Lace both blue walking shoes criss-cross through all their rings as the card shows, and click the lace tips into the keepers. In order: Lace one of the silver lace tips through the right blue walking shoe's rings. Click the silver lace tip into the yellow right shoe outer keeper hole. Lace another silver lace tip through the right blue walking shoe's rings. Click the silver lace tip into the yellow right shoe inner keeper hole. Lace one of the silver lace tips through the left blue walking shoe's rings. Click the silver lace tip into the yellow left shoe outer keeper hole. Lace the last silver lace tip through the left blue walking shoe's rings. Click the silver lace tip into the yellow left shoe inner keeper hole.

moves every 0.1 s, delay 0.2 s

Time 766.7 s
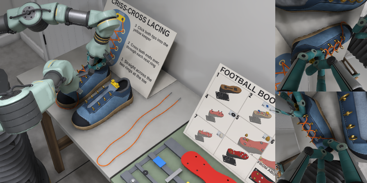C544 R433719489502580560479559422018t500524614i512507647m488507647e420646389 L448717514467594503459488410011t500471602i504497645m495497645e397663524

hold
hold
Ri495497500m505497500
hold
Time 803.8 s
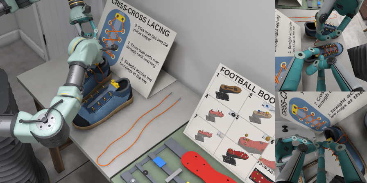C544 R454698514507562578465575443000t500496645i508507646m493505646e431679402 L445696527527573437451454426021t500472603i512493646m488493647e367677588

R497500508478496499500 L471508505508507480500
R497501508478496499500 L472510505508507481500
R497502508478496499500 L473514505509506481500
R497503508478496499500 L475517504510506481500t500500501
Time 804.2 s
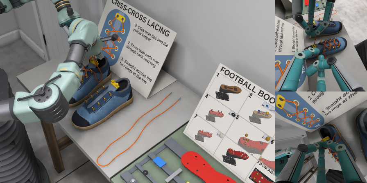C544 R454699516504582558470556423000t500496645i507507646m493506646e431667415 L436699529541569441436475427022t500472601i512493646m488493647e356681596

R496504508478495499500 L477520504510505483500t500500502
R497505508478495500500 L479522503509505485500
R497506508478495500500 L484520502506503489500
R498507507478496500500 L488516501504502493500
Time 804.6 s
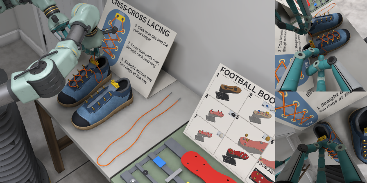C544 R453701519502594535475535410000t500496645i507507646m493506646e427657430 L428705532552566445429498430022t500472602i512493646m488493647e344686602

R497508507480496500500 L493510500t500500498
R497509506482496501500
R497508505486497501500
R497506503490498500500
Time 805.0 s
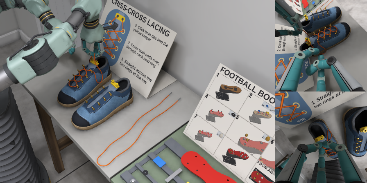C544 R453704521500599512479511403000t500496645i507507646m493506646e419653450 L424710533556564447427507432022t500472602i512493646m488493647e338690605

hold
R498502498 Lt500500501
Lt500500502
hold
